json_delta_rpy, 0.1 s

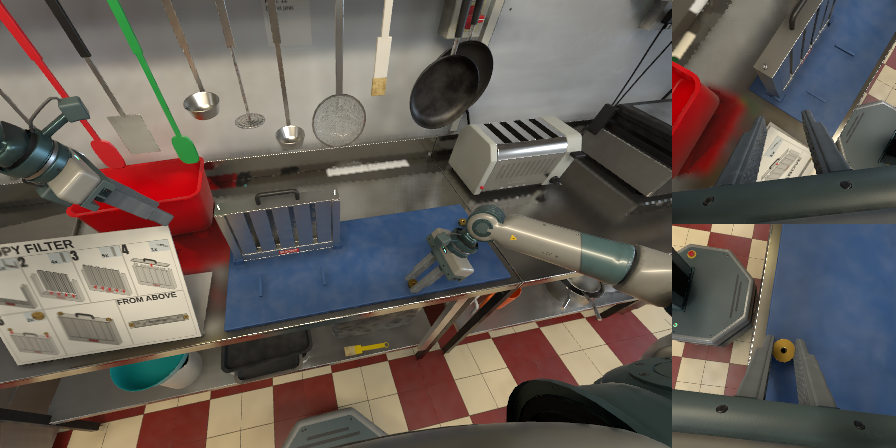R 449 -303 31, 0 45 -89, 100 -1 0, 26. L 556 255 328, 26 -34 -90, -77 -63 2, 46. Base. Head -12 49. Camera 131 -16 707, 64 -13 -75, -20 -98 0

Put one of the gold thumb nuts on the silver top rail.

{"right": {"position": {"x": 1.3, "y": 4.4, "z": 8.4}, "grip": 0.12}}
